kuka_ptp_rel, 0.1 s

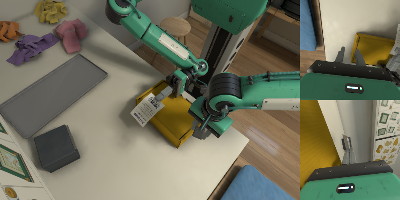R joints 78 -4 -123 105 0 -114 34, 534 79 136, 99 -6 -12, 12 -1 99, 0. L joints 108 50 -122 111 94 -69 56, 539 269 163, 1 0 -100, -2 -100 0, 34. Torso joints 669. Base. Camera 849 317 710, -42 -37 -83, -71 70 5

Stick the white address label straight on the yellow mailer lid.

R: PTP_REL {A1 -5.36, A2 1.73, A3 4.54, A4 0.67, A5 -7.04, A6 -0.62, A7 -7.08}
L: PTP_REL {A1 0.17, A2 0.03, A3 0.06, A4 0.07, A5 0.13, A6 -0.15, A7 -0.01}
SET_torso({t1 -1.6})
